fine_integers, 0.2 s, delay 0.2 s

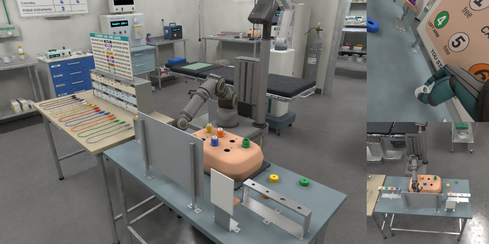R 624 178 56, 0 0 -100, 86 51 0, 10, tips 13 23 104, 13 53 105, 6 37 57. Base. Camera 1272 984 757, -60 -69 -40, -74 67 -4
62379,17829,5596,15464,27316,32,967,1302,2278,10425,1273,5348,10496,571,3662,5730,0,0,0

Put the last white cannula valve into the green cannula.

53568,21792,12362,13693,28281,10,0,1301,3274,10124,1432,4386,10240,570,3663,5465,-4,-19,0
